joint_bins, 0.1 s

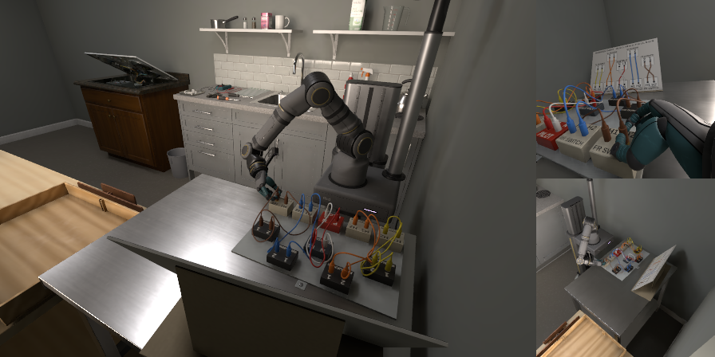R joints 36 36 -26 113 75 90 -87, 368 -155 148, 5 83 -56, 100 1 10, 1, tips 17 29 90, 16 48 91, 5 38 53. Torso joints 550. Base. Camera 1019 142 621, -78 -40 -49, -47 89 1

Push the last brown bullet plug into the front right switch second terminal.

129 129 129 128 129 129 125 1 128 128 128 128 128 128 128 128 128 128 128 128 128
